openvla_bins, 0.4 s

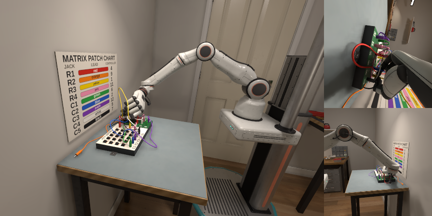R -228 52 838, -80 55 -25, 48 33 -81, 0, tips 23 54 155, 26 77 158, 9 64 89, -15 61 79, -32 60 72. Base. Camera 413, 9 -94 -34

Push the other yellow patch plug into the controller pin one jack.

129 134 130 128 128 128 0 128 128 128 128 128 128 128 128 128 128 128 128 128 128 128 128 128 128
